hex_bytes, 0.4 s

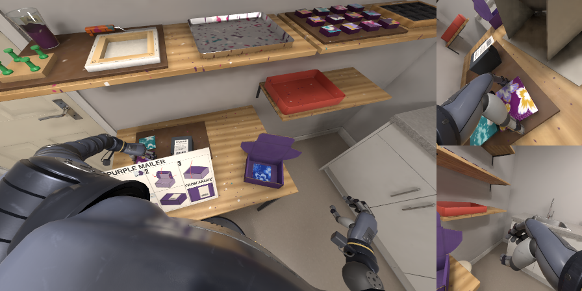R 435 556 100, 8 71 70, 76 -50 41, 37, tips 15 21 124, 21 73 126, 4 73 125, -12 74 122, -27 75 110. L -430 775 389, 1 100 3, -99 1 -11, 96, tips 15 12 123, 24 -106 124, 7 -106 125, -10 -40 66, -22 -39 59. Base. Head 22 58. Camera 796, 0 85 53, 100 0 0

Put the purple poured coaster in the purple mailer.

8008008008008008009D48008008008008008008008008008008008008008008007FE8027ED80080080028880077F80780183D80A807844804800800800800800800800800800800800
